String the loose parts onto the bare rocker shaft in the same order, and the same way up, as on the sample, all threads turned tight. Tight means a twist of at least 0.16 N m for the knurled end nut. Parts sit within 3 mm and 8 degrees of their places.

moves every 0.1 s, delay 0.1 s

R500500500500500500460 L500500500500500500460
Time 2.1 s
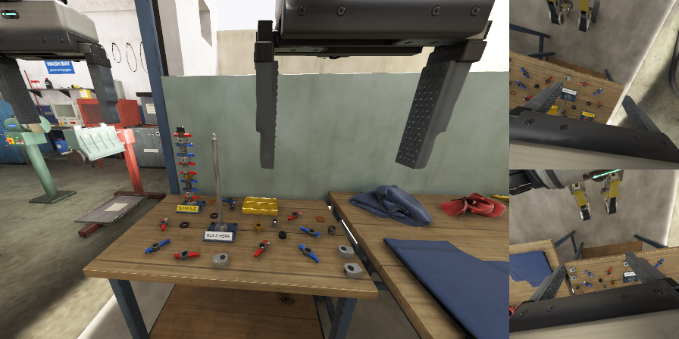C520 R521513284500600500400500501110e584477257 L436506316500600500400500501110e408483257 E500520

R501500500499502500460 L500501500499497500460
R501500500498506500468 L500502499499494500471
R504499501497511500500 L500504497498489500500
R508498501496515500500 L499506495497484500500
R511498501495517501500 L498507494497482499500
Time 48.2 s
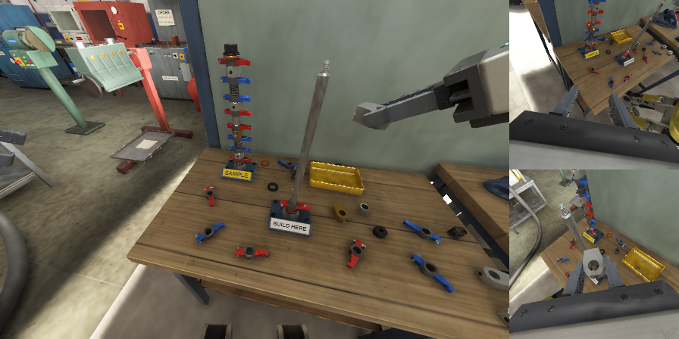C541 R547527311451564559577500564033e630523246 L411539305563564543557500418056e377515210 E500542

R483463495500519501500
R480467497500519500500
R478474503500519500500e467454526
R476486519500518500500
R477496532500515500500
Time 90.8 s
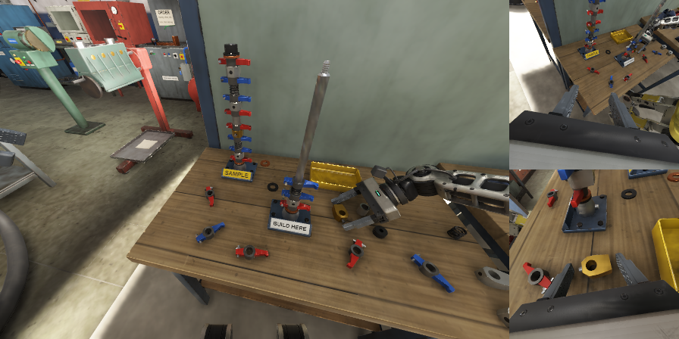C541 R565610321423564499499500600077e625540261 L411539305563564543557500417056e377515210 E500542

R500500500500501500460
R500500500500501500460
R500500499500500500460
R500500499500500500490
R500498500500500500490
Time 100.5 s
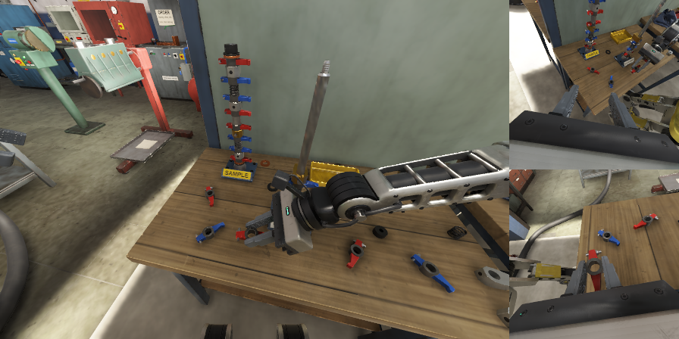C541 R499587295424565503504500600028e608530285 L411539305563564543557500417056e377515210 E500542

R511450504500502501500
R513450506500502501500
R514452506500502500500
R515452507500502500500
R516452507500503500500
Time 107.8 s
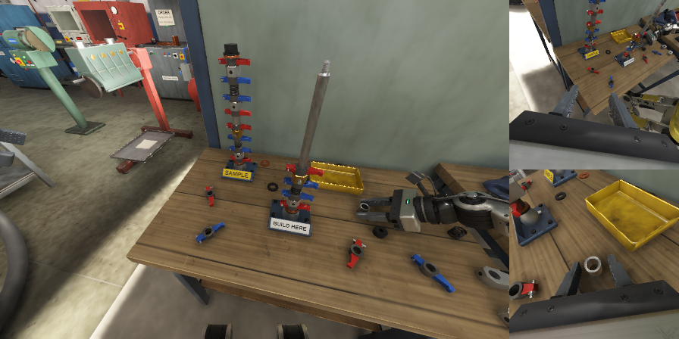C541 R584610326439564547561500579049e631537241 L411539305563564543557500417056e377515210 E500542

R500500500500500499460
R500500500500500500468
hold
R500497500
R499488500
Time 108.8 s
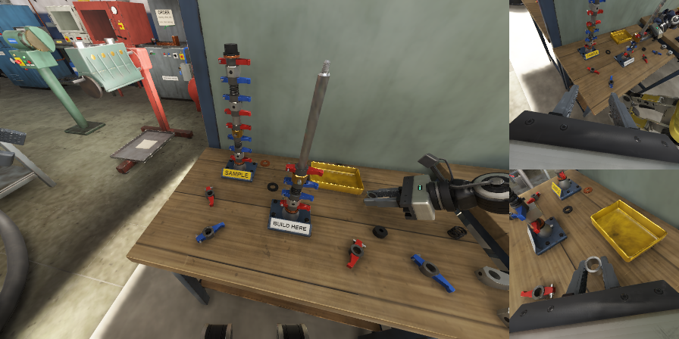C541 R583595326440565547561500579025e632535234 L411539305563564543557500417056e377515210 E500542

R486448498
R483449497
R480451497
R478452497500499501500
R477452497
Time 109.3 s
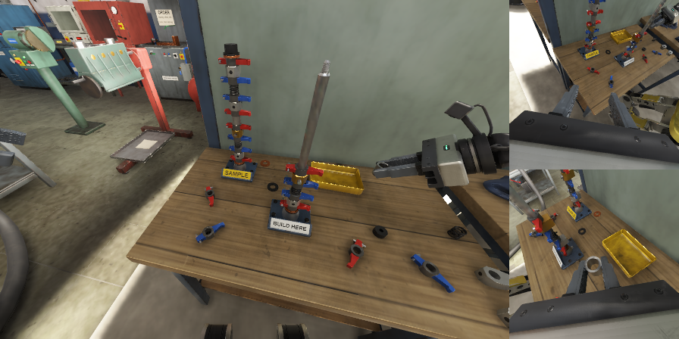C541 R575566325440565547561499579025e632533231 L411539305563564543556500417056e377515210 E500542

R476451496
R476451496500499500500
R476452496
R477452495500499501500e495486521
R477452495
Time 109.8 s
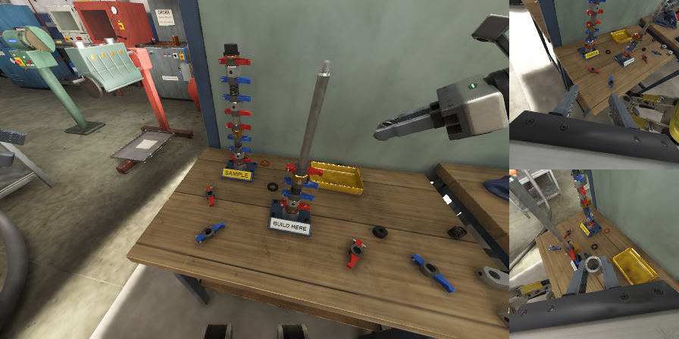C541 R562540323439565546560500580025e631530241 L411539305563564543557500417056e377515210 E500542

R476452495
R475454496500499500500
R471456497
R466461498
R459474502
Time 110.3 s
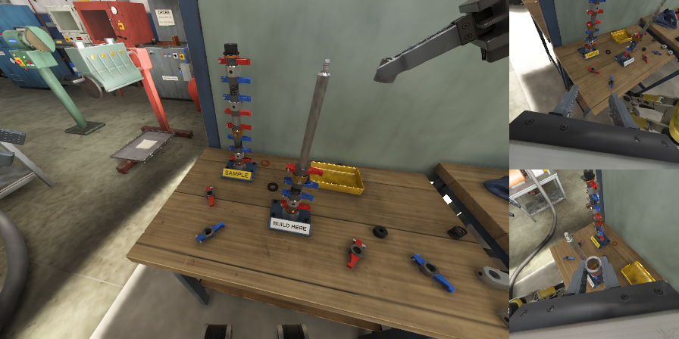C541 R548514320438565545558500581025e626518255 L411539305563564543557500418056e377515210 E500542

R455488505e480477526
R463498505500499501500
R476503503
R490504502
R497502501
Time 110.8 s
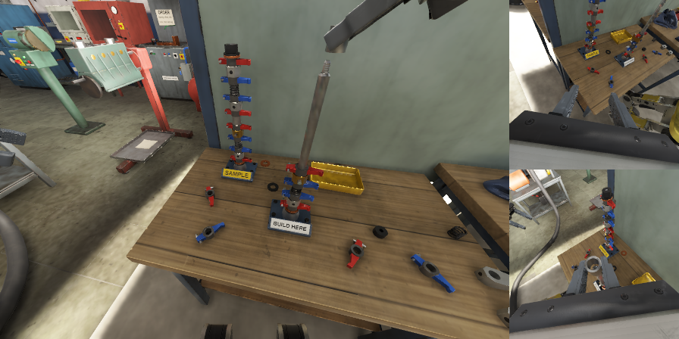C541 R528508322438565544558500581025e617508268 L411539305563564543557500418056e377515210 E500542

hold
hold
R500506499
R501511499
R501514500
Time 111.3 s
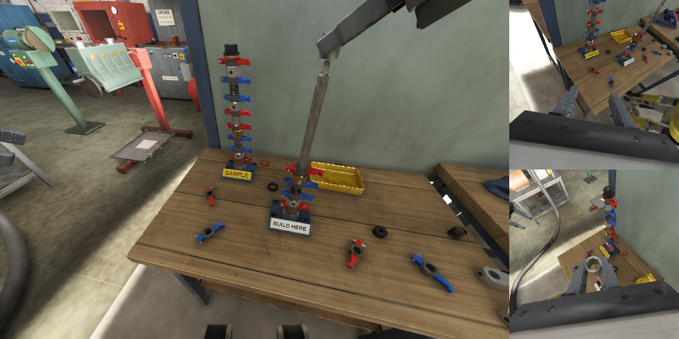C541 R528510322437564544558500582025e617509268 L411539305563564543557500417056e377515210 E500542

R500515501
R500518500
R500522500
R500530500
R500538500
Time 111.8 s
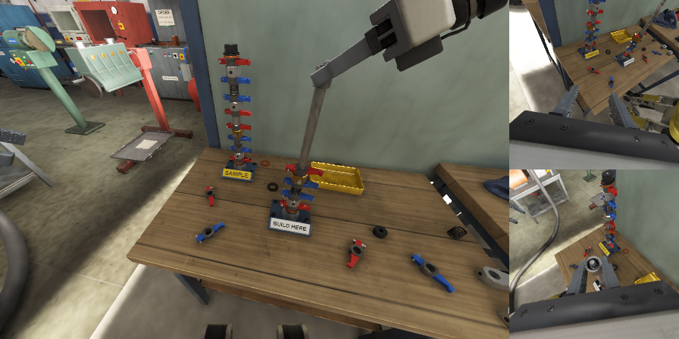C541 R528520322437564544558500581025e620513267 L411539305563564543557500417056e377515210 E500542

R501542500
R501543500e507513492
R500544500
R500543500
R500542500
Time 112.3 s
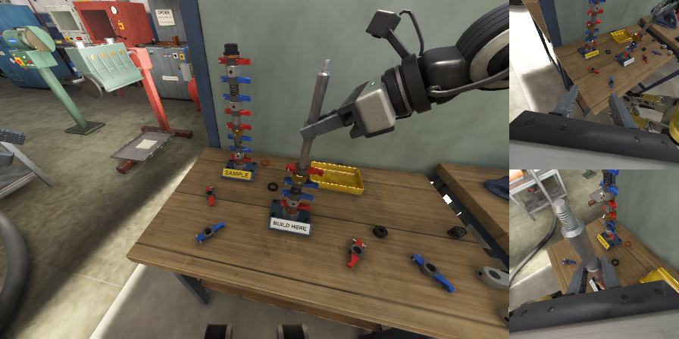C541 R528544323437564544558500582025e624521264 L411539305563564543556500417056e377515211 E500542

R500538500
R500529500
R500519500501500500518
R500509500
R501503500
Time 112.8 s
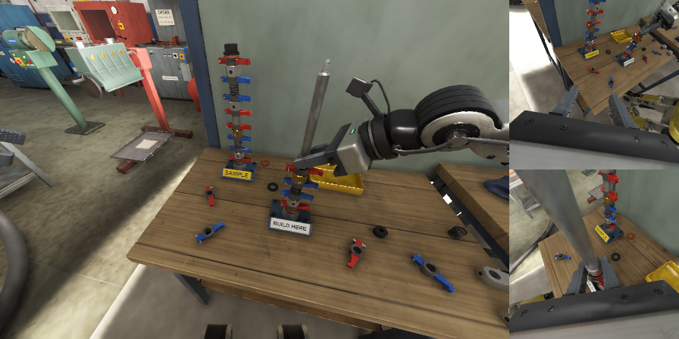C541 R528560322437564545558500582039e625528263 L411539305563564543557500417056e377515210 E500542

hold
hold
hold
R508492495
R516484489500499500509
R524479483500494500500
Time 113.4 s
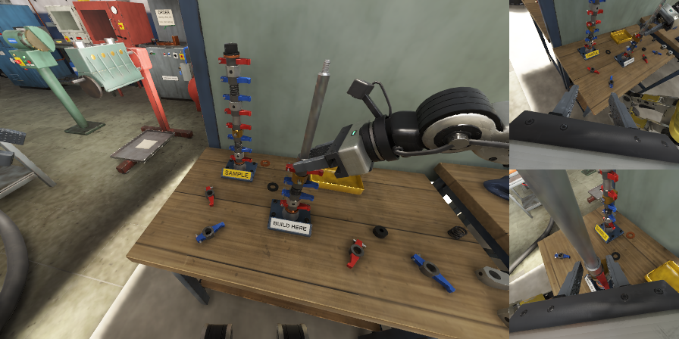C541 R529559322437564545558500582043e626528261 L411539305563564543557500417056e377515210 E500542

R527479481500489500500
R523487484500485500500
R517497488500482500500
R513505491500480500500
R512509493500480500500
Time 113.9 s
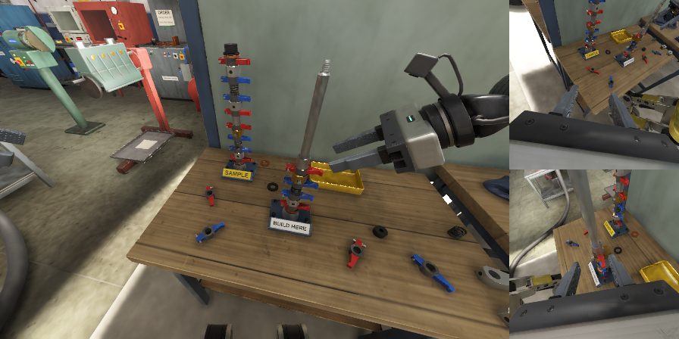C541 R541551313429564530539500592052e630529247 L411539305563564543556500417056e377515211 E500542

R510512494500481500500
R509513495500481499500
R508514495500481499500
R508514495500481500500e495499513
R508515495500481500500
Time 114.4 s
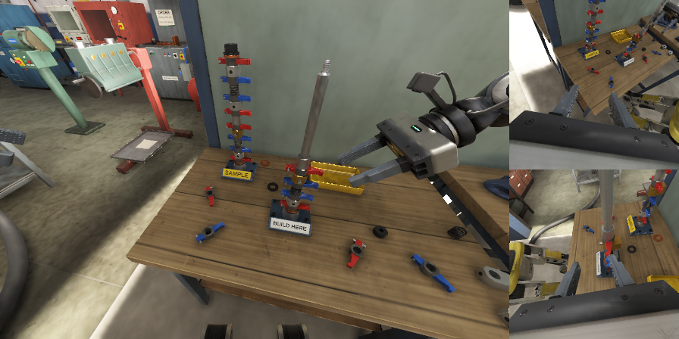C541 R547557310423564503503500600052e630531249 L411539305563564543557500417056e377515210 E500542

R508514496500481499500
R508514496500481499500
R508514496500481500500
R508514495500481500500
R508514495500481499500
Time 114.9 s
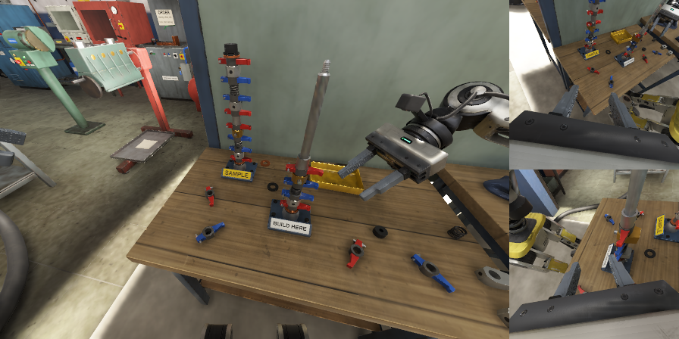C541 R551565307427564475468500595052e627532258 L411539305563564543557500418056e377515210 E500542

R508513496500481499500
R508514496500481499500
R508514496500481500500
R508514496500481500500
R509514496500481499500e490500516
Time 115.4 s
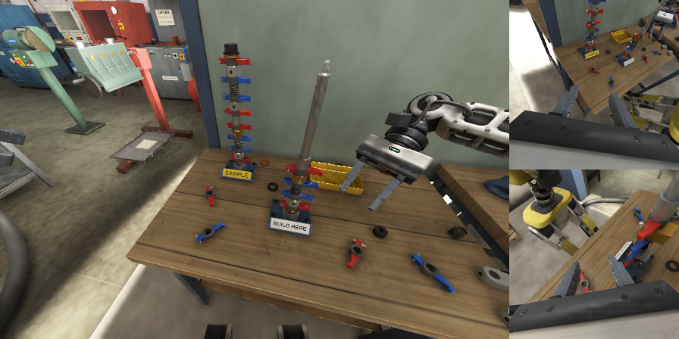C541 R556573304441564451436500577052e622535268 L411539305563564543557500418056e377515210 E500542

R509514495500481499500
R509514495500481500500
R509515496500481500500
R509516496500481499500
R509518494500481499500
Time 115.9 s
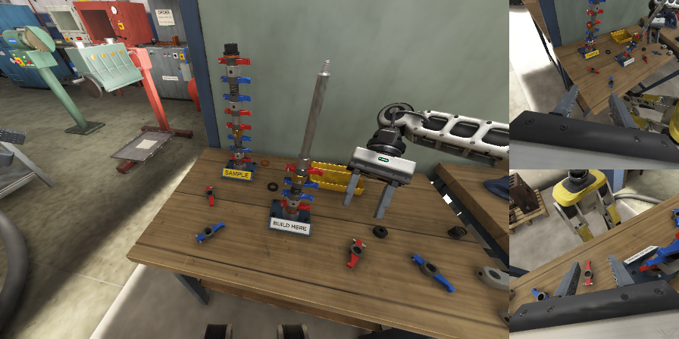C541 R561580302462564433413500549052e616536277 L411538305563564543557500418056e377515210 E500542

R508520493500481500500
R508523492500482500500e492502508
R508529489500482500500e492501508
R507534487501482500500e492505508
R504530487501487499500
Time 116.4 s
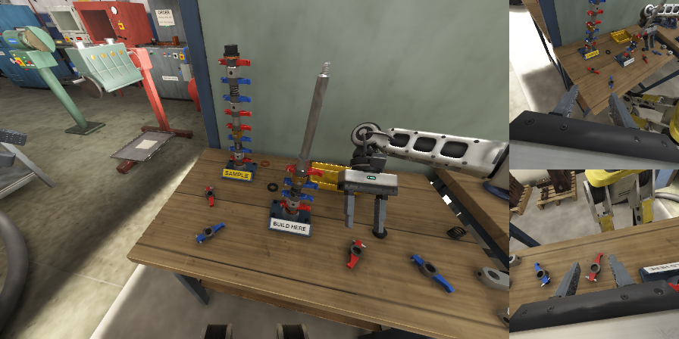C541 R565593298488564424401500515052e611539282 L411539306563564543557500418056e377515210 E500542

R501522490500493499500
R501512495500497500500
hold
hold
hold
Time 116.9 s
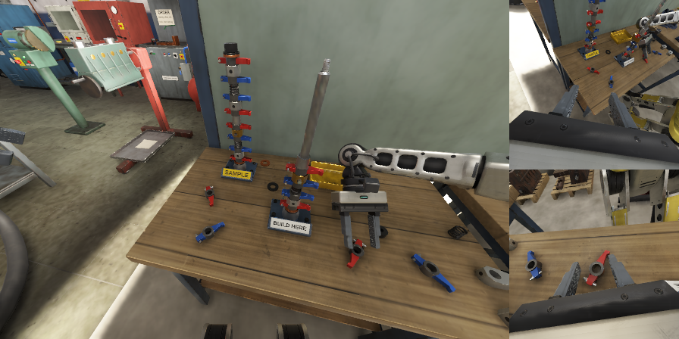C541 R566603293499564423400500501052e610542283 L411538305563564543557500417056e377515211 E500542

R500506498
R500512497500501500500
R500513497
R500511499
hold
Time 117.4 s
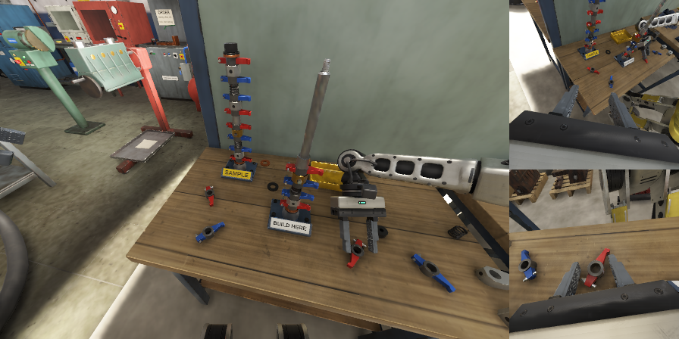C541 R566607292498564423400500502052e610544283 L411538305563564543557500417056e377515211 E500542

R500502500
hold
R500500500500500500460
R500500500500500500460
R500500500500500500460
R500500500500500500490
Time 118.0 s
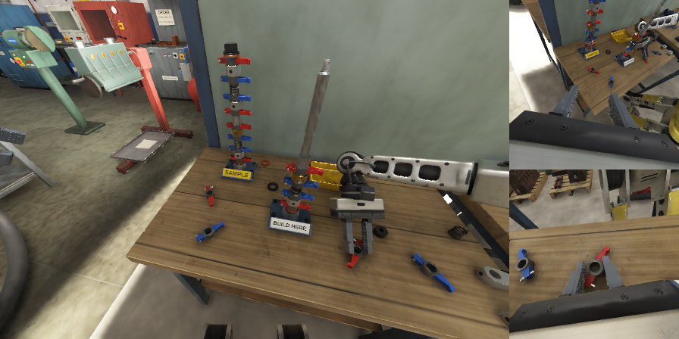C541 R566608292498564423400500502028e609544283 L411538305563564543557500417056e377515211 E500542

R500494500500501500490
R499483500500504500490
R498468500500508500500
R497455501500512500500
R496452502500516500500e514480487
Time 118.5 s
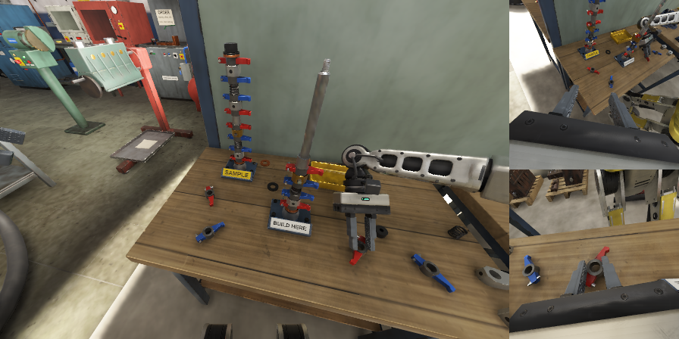C541 R566601292494565424400500508028e612541281 L411538305563564543557500417056e377515210 E500542

R495456503500518500500e513481486
R494461503499518501500
R493465503499518501500
R492470503499519500500
R492473504500519500500
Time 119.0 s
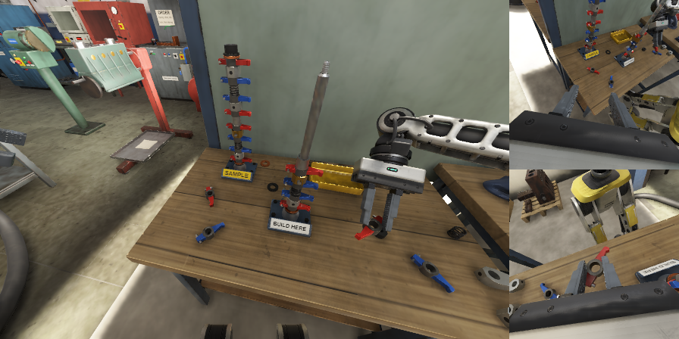C541 R563578294469564430408500540028e619533273 L411539306563564543557500417056e377515210 E500542

R493475504500518500500
R493477504500518500500
R492478505500518501500
R492479505500519501500
R493480504500519500500
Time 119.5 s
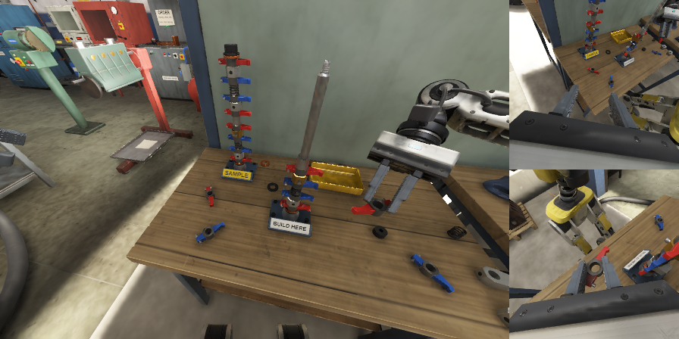C541 R559565296447565445428500569028e624530264 L411539305563564543556500417056e377515210 E500542

R493480504500518500500
R493480505500518501500
R493481504500518501500
R493481504500518500500
R493481504500519500500
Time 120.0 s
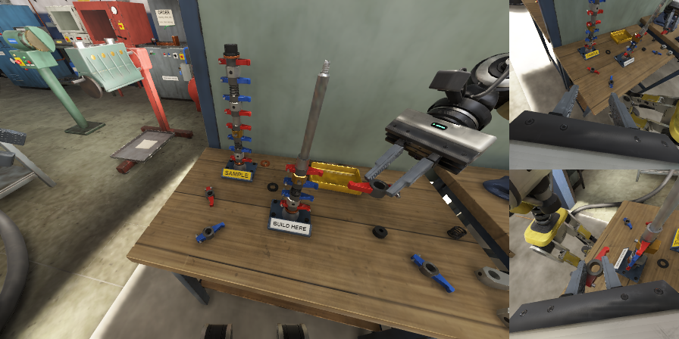C541 R555554299431564467456500590028e628529255 L411539305563564543556500417056e377515210 E500542

R494481505500519500500
R494481504500518501500
R494481504500518501500
R494481504500518500500
R494481504500518500500
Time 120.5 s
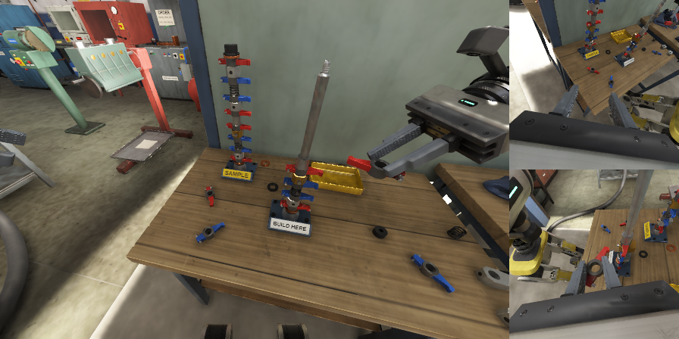C541 R551544301424564493490500600028e630528247 L411539305563564543556500417056e377515210 E500542

R493481504500518501500
R494481504500519501500
R494481504500519500500
R494481503500518500500
R494481503500518501500
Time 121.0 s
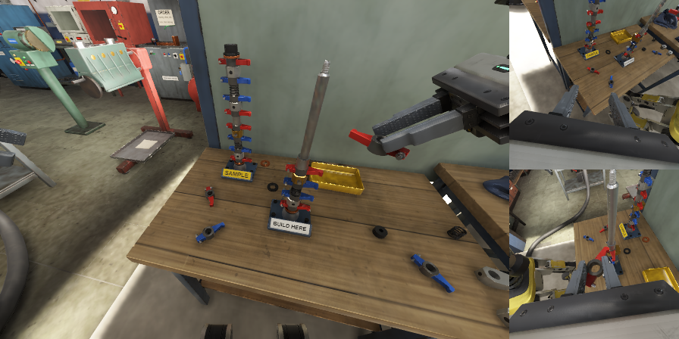C541 R548533303426564520526500597028e631527242 L411539305563564543556500417056e377515210 E500542

R494481504500518501500
R494480504500518500500e497488506
R494480504500518500500e497486507
R494480504500519500500e496484509
R494481504500519501500
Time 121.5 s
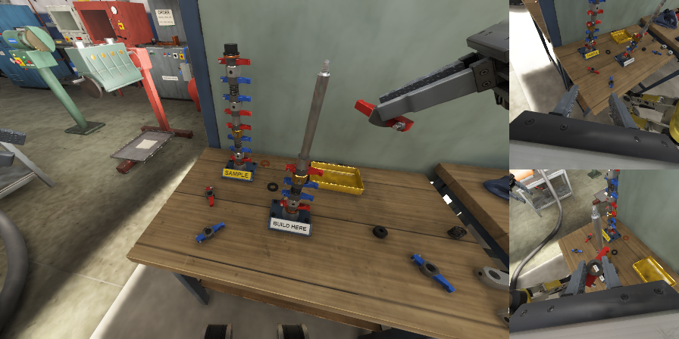C541 R545523305437564544557500582028e630522244 L411539305563564543557500418056e377515210 E500542

R493481504500518500500
R493481505500518500500
R493481506500519500500
R492482506500519501500
R491484508500519501500
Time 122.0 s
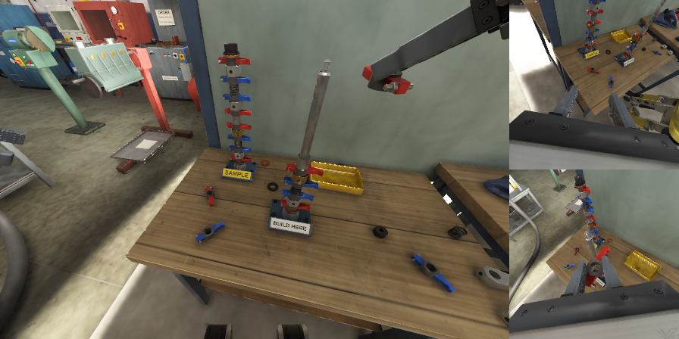C541 R541512308456564563582499557028e625510253 L411538305563564543557500418056e377515210 E500542

R490486510500518500500
R489487513500518500500
R486491516500518500500
R483497521500518500500
R484501522501515500500e470476516
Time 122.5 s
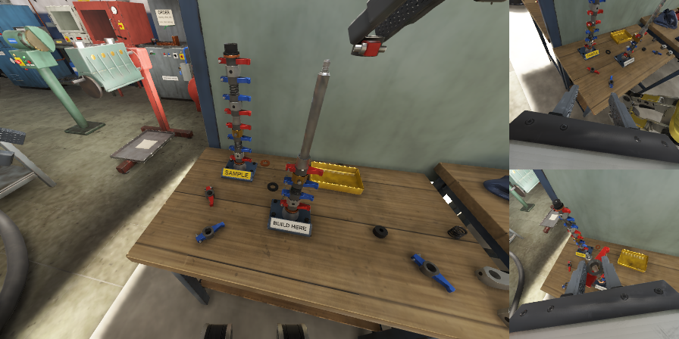C541 R535505315481564574597500525028e612494262 L411538305563564543557500418056e377515211 E500542

R487504519501510500500e476483511
R491504512500506501500e485492508
R496502506
hold
hold
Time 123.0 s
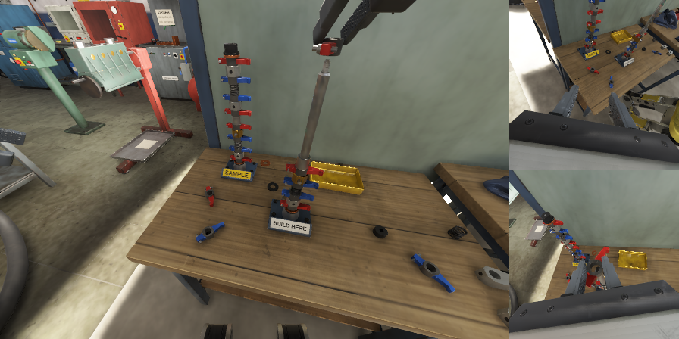C541 R529506323494564576600500508028e602486269 L411539305563564543557500418056e377515210 E500542

hold
R500506499
R500512499
R500515500
R500514500500501500500
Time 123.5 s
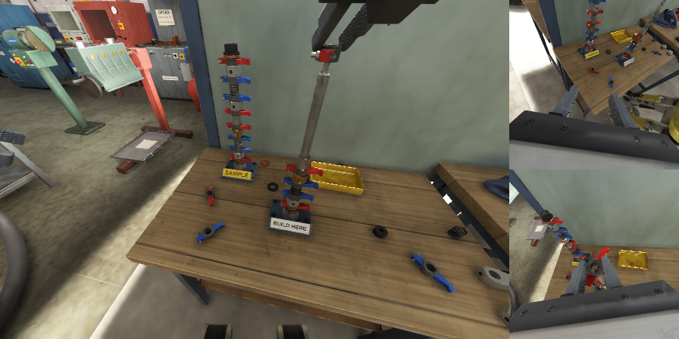C541 R529509323494564576600500508028e602487269 L411538305563564543557500417056e377515210 E500542

R501514500500503500500
R501514500500506500500
R500516500500511500500
R500516500500514499500
R501516500500515499500
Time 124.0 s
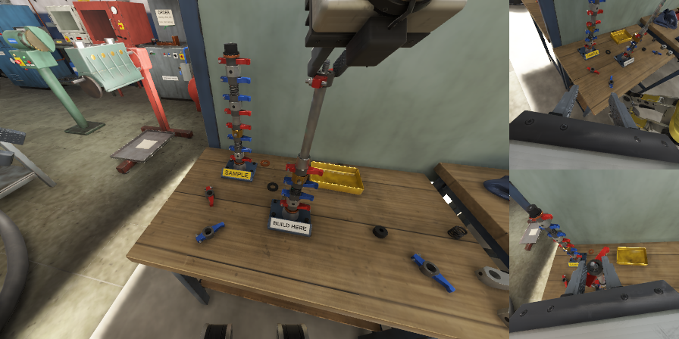C541 R529517323501564577600501498028e600487272 L411538305563564543557500417056e377515210 E500542

R501516499500516500500
R501515499500516500500e477490508
R501514500500516500500e477491507
R501513500500516500500
R500514499500515500500
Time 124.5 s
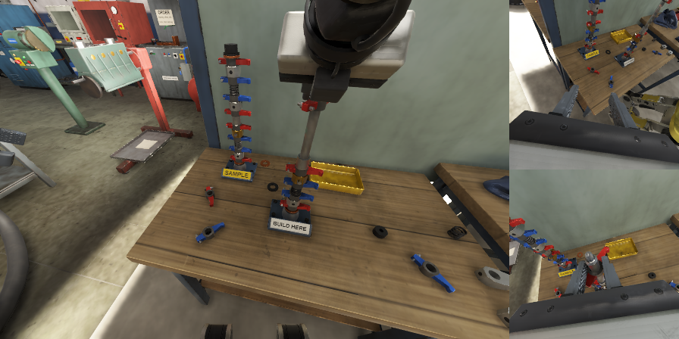C541 R530526323524564573595500469028e588482277 L411539305563564543557500417056e377515210 E500542

R500514499500515500500e476492504
R501514499500515500500e474488499
R500513499500516500500e473488497
R501513500500516500500e473491498
R501513499500515500500e476497503
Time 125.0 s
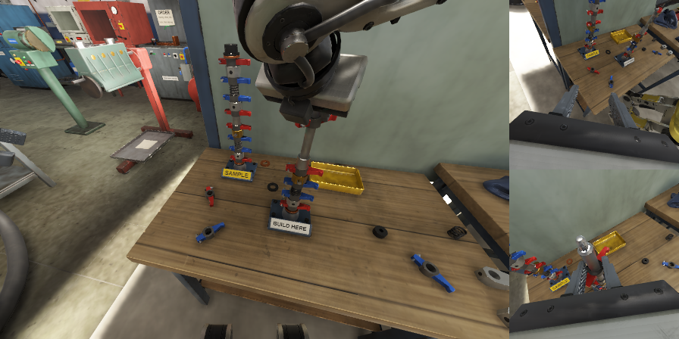C541 R530534323545564562581500442028e574478278 L411539305563564543557500418056e377515210 E500542

R500514499500515501500e479501507
R500515499500516501500e477501505
R501514499500515500500e475499501
R501514499500515500500e478502503
R500515500500515500500
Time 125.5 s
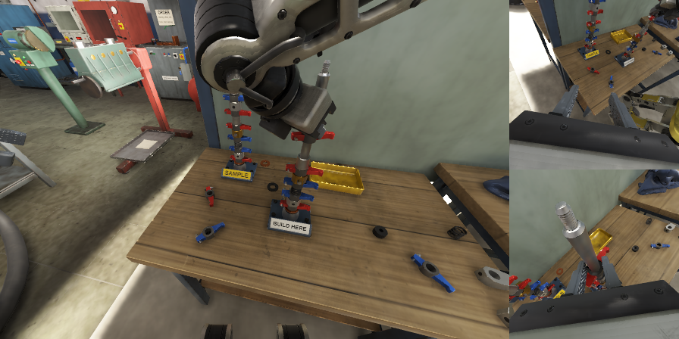C541 R531542322561564546561500421028e561477280 L411539305563564543557500418056e377515210 E500542

R500516500500514500500
R500515499500513500500
R500513500500509500500
R500510500500505500518
R500506500
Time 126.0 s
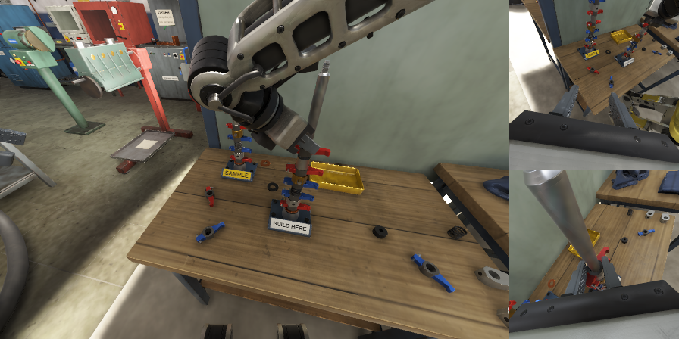C541 R531550322571564530539500408028e553482285 L411539305563564543557500418056e377515210 E500542

R500502500500501500500
hold
hold
hold
R491492496e489491490
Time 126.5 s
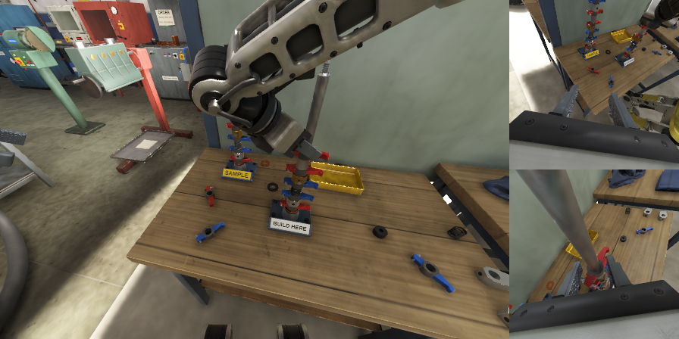C541 R531551322571564528537500407046e552483286 L411539305563564543557500418056e377515210 E500542

R482483491501500500512e482486483
R480474482501501500500e482482477
R486470473499503501500e489478472
R507476466499504502500
R529487463499504502500
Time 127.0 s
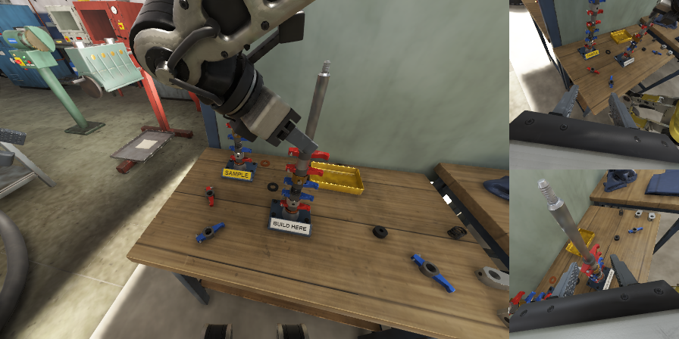C541 R524540313571565527535500406058e545475276 L411539305563564543556500417056e378515210 E500542

R543496466499504502500
R547501471499504502500
R550506476499505502500
R552510480499506503500
R553515487499508503500e551509494
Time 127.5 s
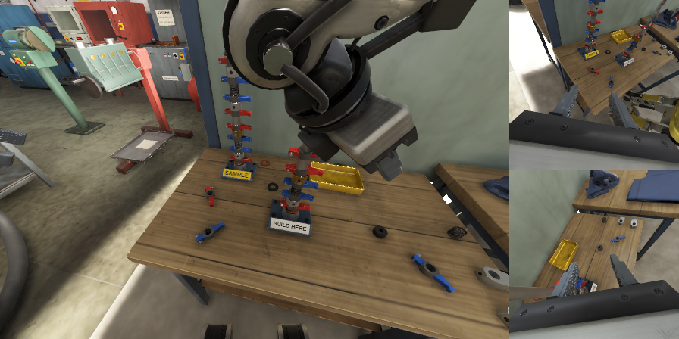C541 R548539296570568520527501404058e567468266 L411539305563564543556500417056e377515211 E500542

R552519494499509502500
R551523501499510502500
R549526507499511503500
R547530512499511502500
R545532515500511501500e535530509
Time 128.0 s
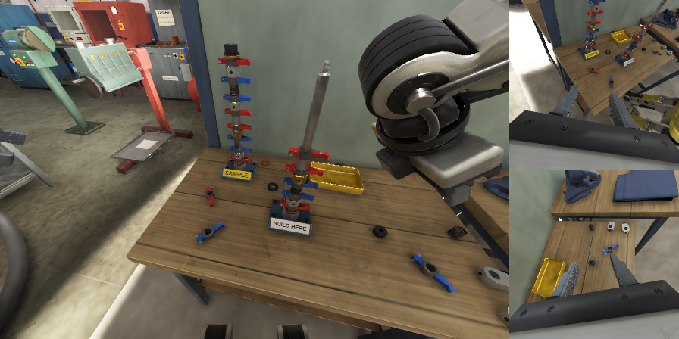C541 R575551295569572507509500400058e592475263 L411539305563564543556500417056e377515211 E500542

R543533516500511501500e537539511
R542534516500511501500e536543509
R542535514500511500500e534547506
R543536510500510498500e533549501
R544536503500508497500e531549494
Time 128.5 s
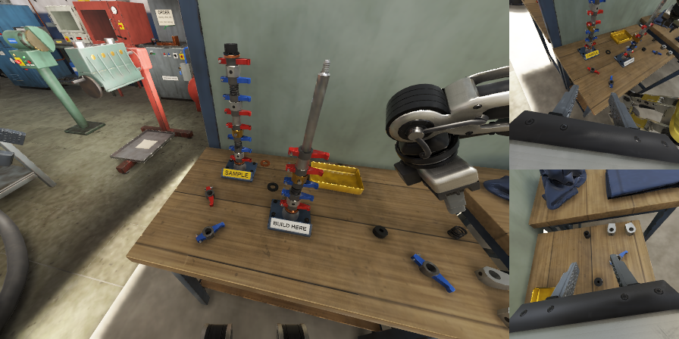C541 R598569303567573492488500401058e611496267 L411539305563564543557500418056e377515210 E500542

R545535496500506497500e529549486
R544534488500504496500e528545476
R543533480499503495500e524544471
R540532474499502495500e521541465
R538531469500501495500e517536460
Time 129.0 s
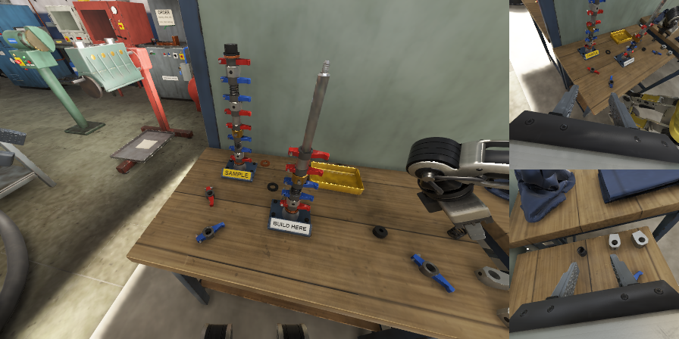C541 R621587297571569484479499402058e626521258 L411539305563564543556500417056e377515210 E500542

R534531467500500495500e513529458
R529529468499500497500e508521462
R521523475499501498500
R514516483
R507509491
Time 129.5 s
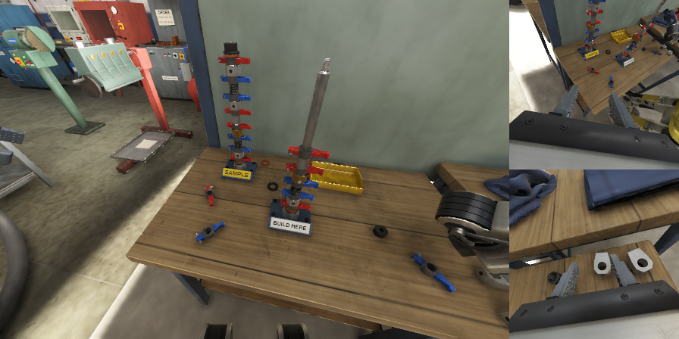C541 R636601282575564483478500403058e632534238 L411538305563564543556500417056e377515211 E500542

hold
hold
hold
hold
R500508498
R499516496
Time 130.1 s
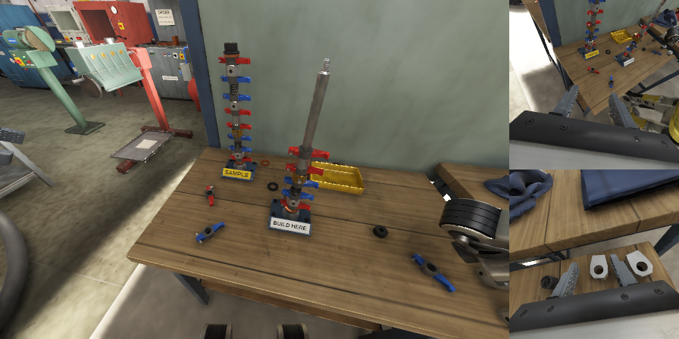C541 R637603280575564483477500403058e632535236 L411538305563564543556500417056e377515211 E500542

R499518497
R499515499
R500508499
hold
R500500500
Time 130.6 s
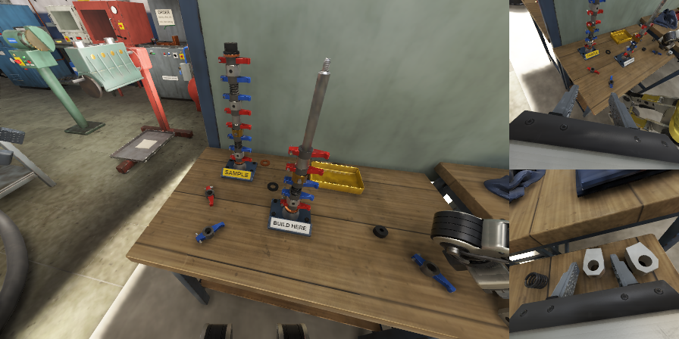C541 R637610279575564483477500403058e632535240 L411538305563564543557500417056e377515211 E500542

R500500500500500500460
R500500500500500500460
R500500500500500500460
R500500500500500500490
R500498501500500500490
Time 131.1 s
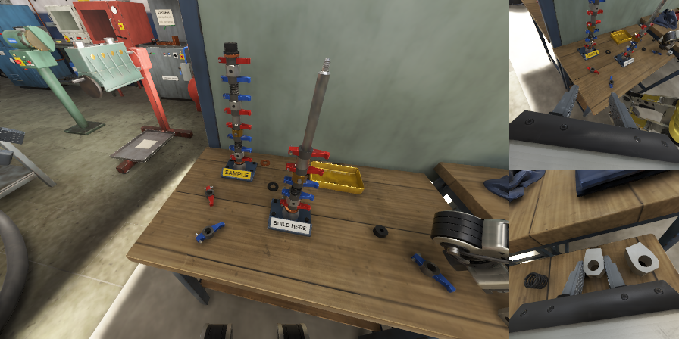C541 R637610279575564483477500403035e632535240 L411538305563564543557500417056e377515211 E500542

R499488504500497500490
R496477508500493500500
R491468519500489500500
R487463532500485499500
R483464540500483499500
